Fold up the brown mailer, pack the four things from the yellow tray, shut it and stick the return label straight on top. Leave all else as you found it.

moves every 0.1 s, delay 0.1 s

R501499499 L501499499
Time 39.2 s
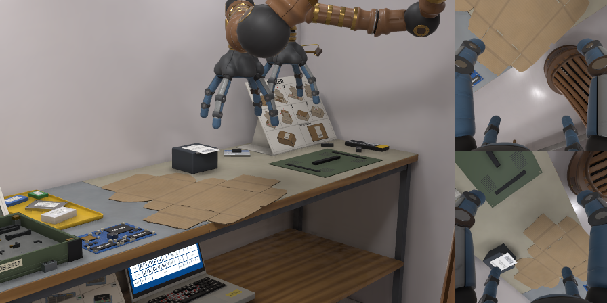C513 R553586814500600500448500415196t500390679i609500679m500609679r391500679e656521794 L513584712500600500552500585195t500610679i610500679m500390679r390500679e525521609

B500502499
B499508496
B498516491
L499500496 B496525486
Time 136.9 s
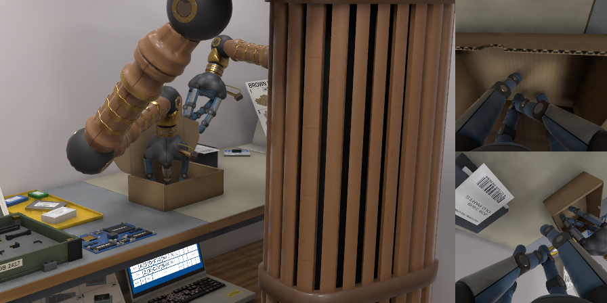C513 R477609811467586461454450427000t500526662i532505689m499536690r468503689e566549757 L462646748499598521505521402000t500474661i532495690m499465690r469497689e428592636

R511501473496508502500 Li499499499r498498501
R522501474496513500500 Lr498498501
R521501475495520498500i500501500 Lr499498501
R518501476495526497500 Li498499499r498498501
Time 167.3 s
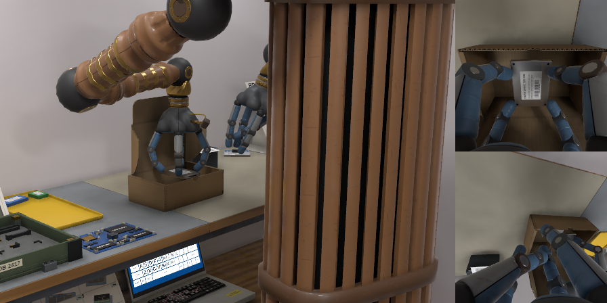C513 R517613760466594498409466478000t500527660i532506690m499536690r468503690e626594723 L470632750500600498506498400084t500552677i552496677m504448677r449505677e418561660

L498517498e503508496
L499511498e502505498
L499506499t500495499i492504498m496509498r508496498
Lt500502500i500504500m496500500r499496500
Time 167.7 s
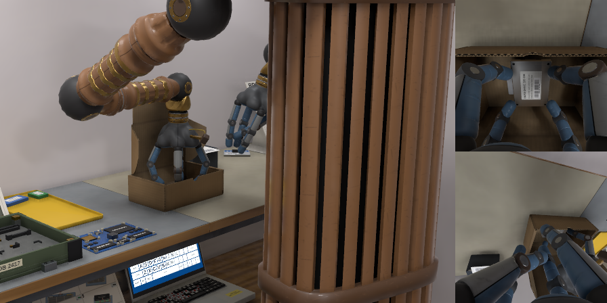C513 R517613759465594498409466478000t500527660i532506690m499536690r468503690e627594723 L470641750500600499506499400084t500552677i552496677m504448677r449505677e419565659

L499499499t500511501i510504501m496490501r489496501
Lt500513502i513504502m496486502r486496502
Lt500511501i512502501m497486501r487497501
Lm499493501r493498501
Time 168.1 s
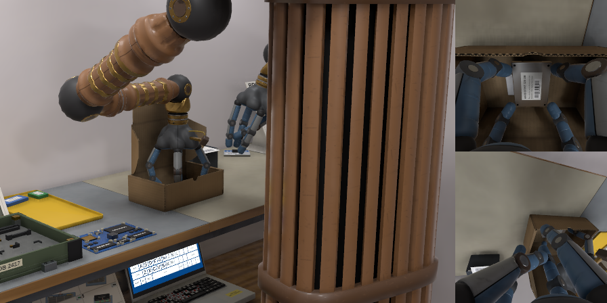C513 R517613759465594498409466478000t500527660i532506690m499536690r468503690e626594723 L469642750500600500506500400101t500561678i560500678m501441678r440502678e419565658

Lt500501500i502500500m500498500r498499500
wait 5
L499499498
L498498497
hold
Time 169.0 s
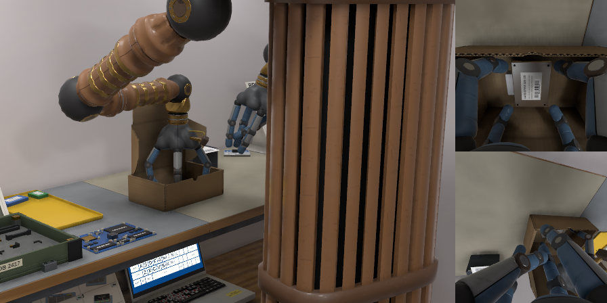C513 R517613759465594498409466478000t500527660i532506690m499536690r468503690e626594723 L469642750500600500506500400112t500565679i566500679m500434679r434500679e419565658

L500499499
hold
L500497499
L500485498
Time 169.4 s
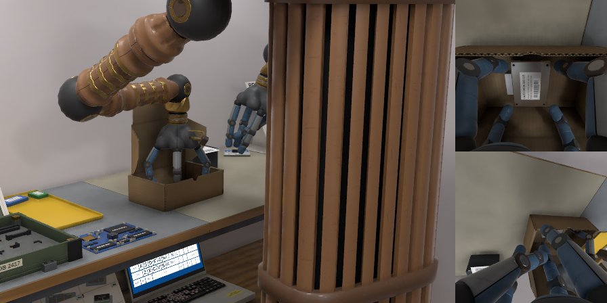C513 R517613759465594498409466478000t500527660i532506690m499536690r468503690e626594723 L469642749500600500506500400112t500565679i566500679m500434679r434500679e419565658

L502471497t500497500i497500500m500503500r503500500
L512464488500499500500t500492500i492500500m500508500r508500500e494490501
L523465475500498499500t500488500i488500500m500512500r512500500e493494496
L521476460500498498500t500488500i488500500m500512500r512500500e490504484
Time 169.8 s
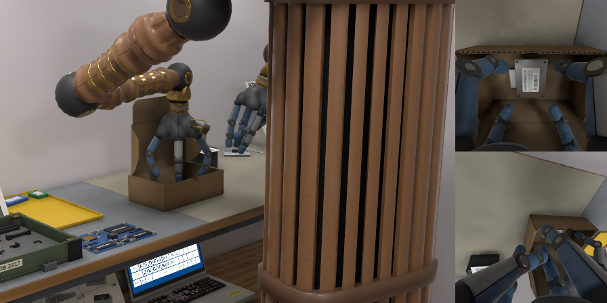C513 R517613760465594498409466478000t500527660i532506690m499536690r468503690e626594723 L471631748500600500506500400106t500562679i563500679m500437679r437500679e417562658

L511488449500498498500t500497500i498500500m500503500r503500500e486512472
L491496446t500496499i493500499m500507499r506500499e479513460
L473498448499498498500t500498500i497500500m500503500r502500500e475509451
L463498450t500495500i495500500m500505500r505500500e474506445
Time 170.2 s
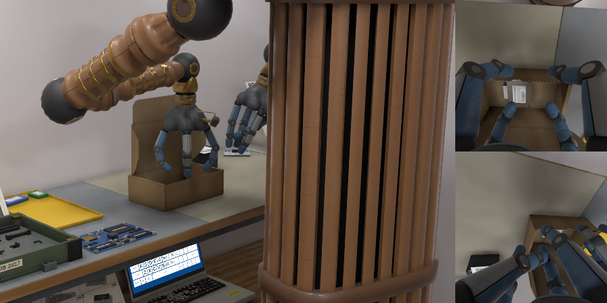C513 R517613759465594498409466478000t500527660i532506690m499536690r468503690e626594723 L476624728502600502509502400087t500553679i554500679m500446679r447500679e410566646

L460498451499498498500t500498500i497500500m500503500r503500500e476504443
L459498451498498498500t500493498i489500497m500511497r511500497e479502441
L459498452498498498500t500499500i498500500m500502500r501500500e482499441
L457498456499498499500t500495499i493500498m500507498r507500498e485496441
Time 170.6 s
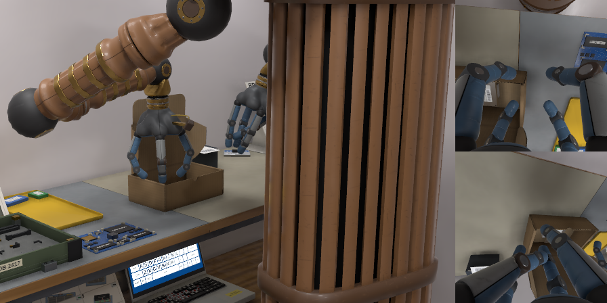C513 R517613759465594498409466478000t500527660i532506690m499536690r468503690e626594723 L459623707504600502512502401075t500547678i547500678m500453678r453500678e399568619

L453499461499498499500t500503502i505500502m500496502r496500502e488493444
L447499477499498499500t500502501i504500501m500496501
L443499495499498499500t500503501
L443500513499497499500
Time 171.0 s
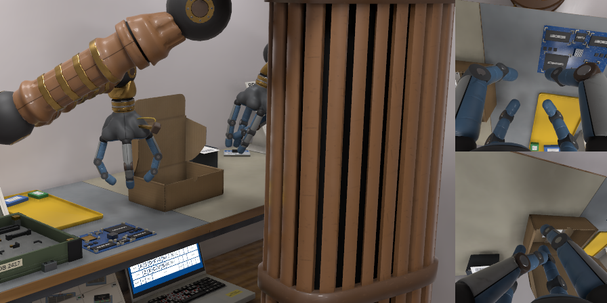C513 R517613759465594498409466478000t500527660i532506690m499536690r468503690e626594723 L439622692506600503515502401073t500547679i546500679m500454679r454500678e394565595

L446500525499497499500e493486513
L448500531500498499500e493485521
L449499533500498499500e495487524
L449499532501498500500e496488527
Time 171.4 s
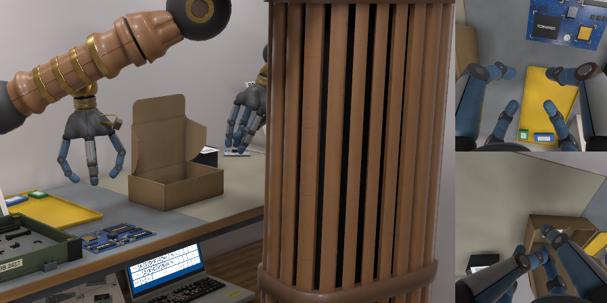C513 R517613759466594498409466478000t500527660i532506690m499536690r468503690e626594723 L411623703510600501519500402076t500548679i548500679m500452679r452500679e391558600

L449500532501498500500e497487529
L449502532501498500500e499487532
L450504532501498500500e502488535
L450509532501498500500e505490538
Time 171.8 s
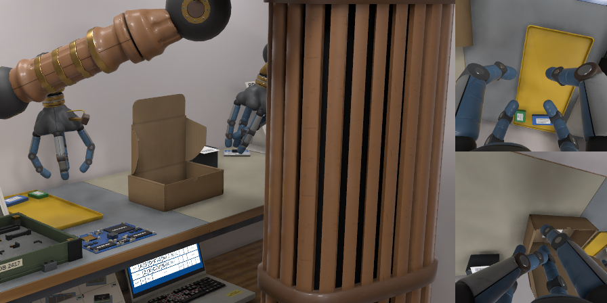C513 R517613759466594498409466478000t500527660i532506690m499536690r468503690e626594723 L391623715512599501521499402076t500548679i548500679m500452679r452500679e390554609

L452513530501497500500e508491541
L457516527e511493541
L463517523502498501500e512493541
L472515518
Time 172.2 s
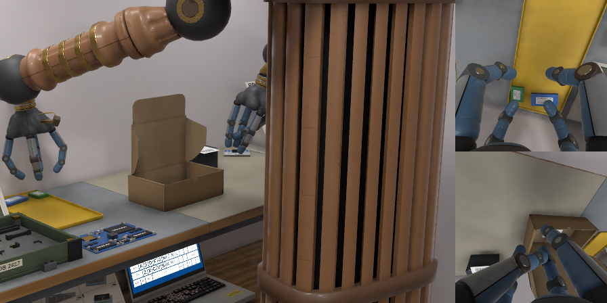C513 R517613759466594498409466478000t500527660i532506690m499536690r468503690e626594723 L370629728515599502524499403077t500548679i548500679m500452679r452500679e393549627

L486507509
hold
L501499498
hold
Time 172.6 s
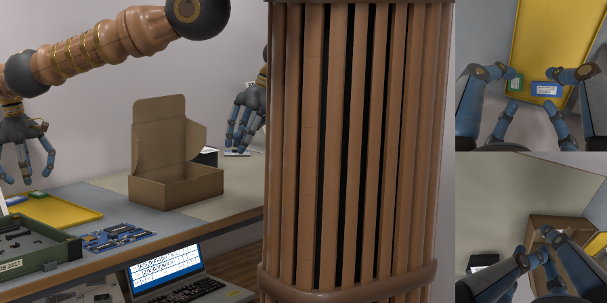C513 R517613759466594498409466478000t500527660i532506690m499536690r468503690e627594723 L362633733514599503525500403077t500548679i548500679m500452679r452500679e395548636

L501505499
L501517500
L501525499
L501523499
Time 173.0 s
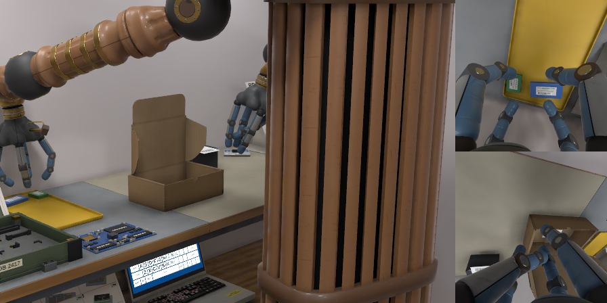C513 R517613759466594498409466478000t500527660i532506690m499536690r468503690e627594723 L362638733514599504525500403077t500548679i548500679m500452679r452500679e397551637

L501515499
L501509499
L501506498
hold
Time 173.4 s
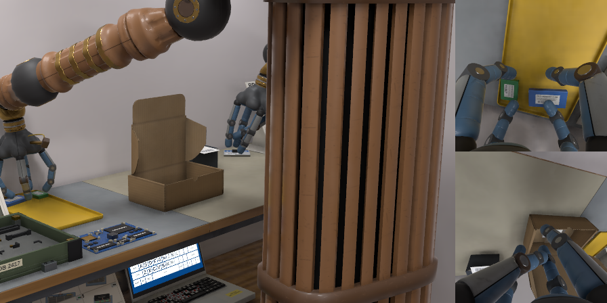C513 R517613759466594498409466478000t500527660i532506690m499536690r468503690e627594723 L362644733514599504525500403077t500548679i548500679m500452679r453500678e399553638

L503502499
L508502498
L512502497r498500501
L513502497
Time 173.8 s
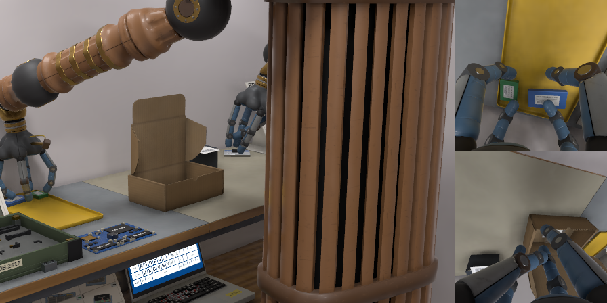C513 R517613759465594498409466478000t500527660i532506690m499536690r468503690e626594723 L363644733513599504525500403077t500548679i548500679m500452679r453499678e399553637

L513502497r497501501
L513502497
L512502498r498502502
Le501499504
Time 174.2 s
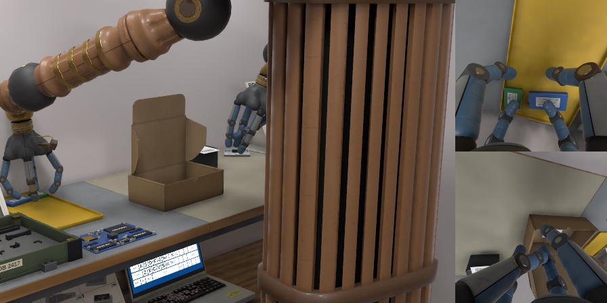C513 R517613759465594498409466478000t500527660i532506690m499536690r468503690e626594723 L368644732512599504525501403077t500548679i548500679m500452679r452499678e398556633

L503498498r498501502
L500489498
L495482498500499500500
L486482495499499504500r500500499
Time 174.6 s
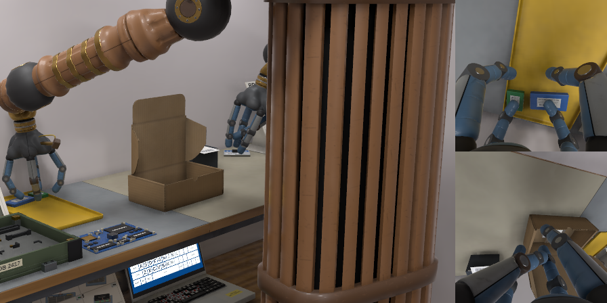C513 R517613759465594498409466478000t500527660i532506690m499536690r468503690e626594723 L369643732513599504525500403077t500548679i548500679m500452679r451500680e397554633

L480486493498500507500r501500499
L477488493497500509500
L480490495498499508500
L490494497
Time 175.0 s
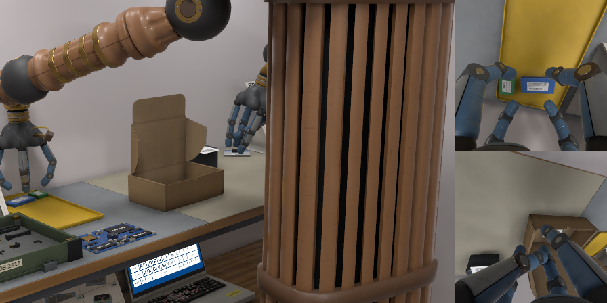C513 R517613759465594498409466478000t500527660i532506690m499536690r468503690e627594723 L360637730503600501526500403077t500548679i548500679m500452679r451501679e395550632

hold
hold
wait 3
L502499499
hold
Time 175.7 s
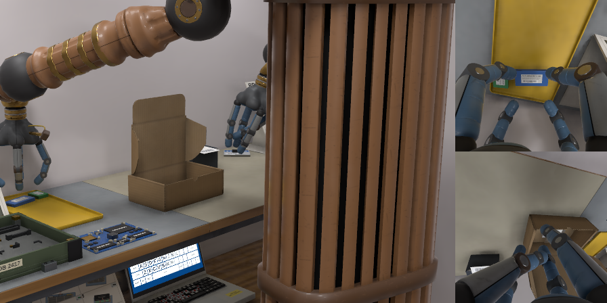C513 R517613759466594498409466478000t500527660i532506690m499536690r468503690e626594723 L358635729500600500527500404077t500548679i548500679m500452679r451501679e394549632

hold
L498514500
L496527500e509507518
L498528500500501500500
